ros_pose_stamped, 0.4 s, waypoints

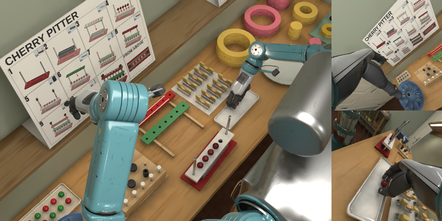R 403 -354 22, 0 7 -100, 6 100 7, 29, tips 15 25 125, 24 69 125, 6 69 125. L 389 299 617, 0 0 -100, -100 0 0, 96, tips 15 12 123, 21 -106 124, 4 -106 125. Base. Camera -44 588 1383, 38 -44 -82, -76 -65 0
right_pose: {position: {x: 0.4028, y: -0.3542, z: 0.0220}, orientation: {x: 0.031, y: 0.999, z: 0.034, w: 0.001}}
right_gripper: {position: 0.0290}
right_thumb: {thumb_x: 0.0150, thumb_y: 0.0247, thumb_z: 0.1249}
right_index: {index_x: 0.0236, index_y: 0.0685, index_z: 0.1255}
right_middle: {middle_x: 0.0065, middle_y: 0.0689, middle_z: 0.1252}
left_pose: {position: {x: 0.3894, y: 0.2990, z: 0.6170}, orientation: {x: 0.707, y: -0.707, z: 0.000, w: 0.001}}
left_gripper: {position: 0.0960}
left_thumb: {thumb_x: 0.0151, thumb_y: 0.0120, thumb_z: 0.1231}
left_index: {index_x: 0.0212, index_y: -0.1057, index_z: 0.1242}
left_middle: {middle_x: 0.0041, middle_y: -0.1062, middle_z: 0.1253}
base: {forward: 0.0000, left: 0.0000, turn_left: 0.000}

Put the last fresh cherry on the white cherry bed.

right_pose: {position: {x: 0.4027, y: -0.3542, z: 0.0221}, orientation: {x: 0.032, y: 0.999, z: 0.034, w: 0.001}}
right_gripper: {position: 0.0133}
right_thumb: {thumb_x: 0.0150, thumb_y: 0.0305, thumb_z: 0.1243}
right_index: {index_x: 0.0237, index_y: 0.0587, index_z: 0.1256}
right_middle: {middle_x: 0.0065, middle_y: 0.0619, middle_z: 0.1252}
